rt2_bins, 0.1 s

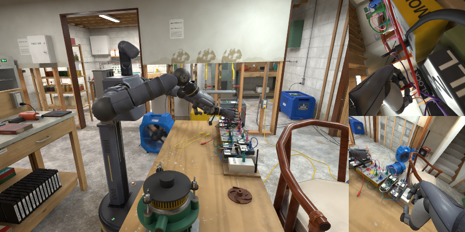R 540 -330 272, -4 27 -96, 99 17 0, 7, tips 17 31 106, 18 63 108, 7 43 74, -10 40 66, -22 39 60. L 781 168 108, 84 48 -25, -50 87 -1, 1, tips 17 -35 106, 18 -56 108, 7 -45 62, -10 -43 56, -22 -42 51. Base. Camera 549 -1171 532, -16 94 -30, 99 16 -3

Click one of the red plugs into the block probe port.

0 128 128 128 128 128 128 234 128 128 128 128 128 128 128 128 128 128 128 128 128 128 128 128 128 128 128 128 128 255 128 128 128 129 129 127 128 128 128 128 128 128 128 128 128 128 128 128
